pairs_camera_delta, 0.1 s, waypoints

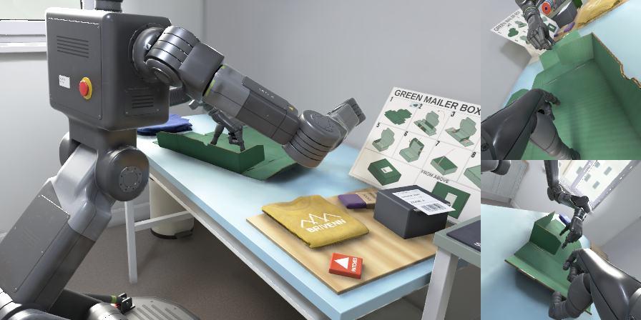R 164 -6 1316, -23 84 49, -72 -48 50, 29, tips 16 16 107, 16 76 107, 6 44 74, -10 40 66, -22 39 60. L -37 -33 1487, -1 94 35, -92 -14 36, 69, tips 17 13 122, 16 -98 125, 6 -44 75, -10 -40 67, -22 -39 60. Base. Camera 1253, 4 -94 -34

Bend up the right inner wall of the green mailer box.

R: position x=-39 y=-68 z=+13 rotation rx=-0.3 ry=+0.1 rz=-0.5 grip=-2 thumb thumb_x=+0 thumb_y=+2 thumb_z=-1 index index_x=-1 index_y=+0 index_z=+0 middle middle_x=+0 middle_y=+0 middle_z=-1 ring ring_x=+0 ring_y=+0 ring_z=+0 little little_x=+0 little_y=+0 little_z=-1 | L: position x=-6 y=+20 z=+4 rotation rx=-0.2 ry=-0.6 rz=+2.0 grip=-15 thumb thumb_x=+2 thumb_y=-4 thumb_z=+1 index index_x=+3 index_y=+7 index_z=+2 middle middle_x=+0 middle_y=+0 middle_z=+0 ring ring_x=+0 ring_y=-1 ring_z=-1 little little_x=+0 little_y=+0 little_z=+0 | base forward=+0 left=+0 turn_left=+0.0
